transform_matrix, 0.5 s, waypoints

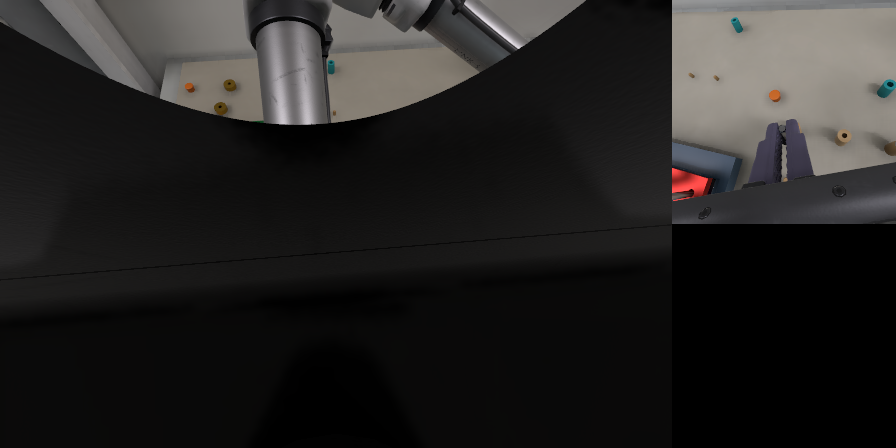R 602 -239 1004, 65 28 -70, 38 -93 -2, 7. Base. Head -5 69. Camera 226 -5 1422, 36 -3 -93, -8 -100 0
matrix: 0.657 0.376 0.653 0.602 0.254 -0.926 0.279 -0.239 0.710 -0.017 -0.704 1.004; gripper: 0.007
base: 0.000 0.000 0.000
head: -0.084 1.199

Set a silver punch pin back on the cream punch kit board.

matrix: 0.657 0.364 0.661 0.603 0.246 -0.931 0.268 -0.242 0.713 -0.014 -0.701 0.995; gripper: 0.000
head: -0.084 1.198
